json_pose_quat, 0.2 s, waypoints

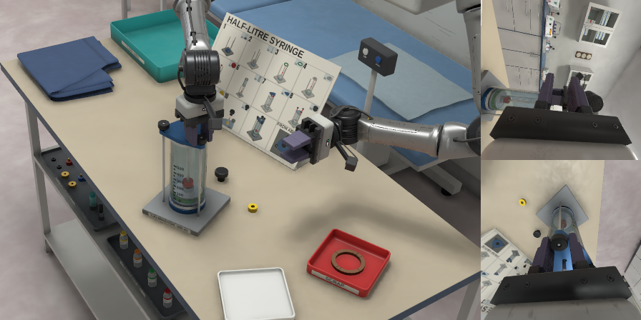R 577 -19 250, 0 0 -100, 99 -15 0, 28. L 455 152 259, 100 -1 0, 0 0 100, 26. Base. Camera 1433 1038 1191, -55 -59 -59, -76 65 6
{"right": {"position": [0.577, -0.019, 0.250], "rotation": [0.002, -0.758, -0.652, -0.001], "gripper": 0.028}, "left": {"position": [0.455, 0.152, 0.259], "rotation": [0.504, 0.502, 0.498, 0.496], "gripper": 0.026}, "base": [0.000, 0.000, 0.000]}

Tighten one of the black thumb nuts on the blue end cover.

{"right": {"position": [0.577, -0.009, 0.250], "rotation": [-0.003, -0.761, -0.648, -0.001], "gripper": 0.013}, "left": {"position": [0.456, 0.152, 0.260], "rotation": [0.506, 0.502, 0.497, 0.496]}}
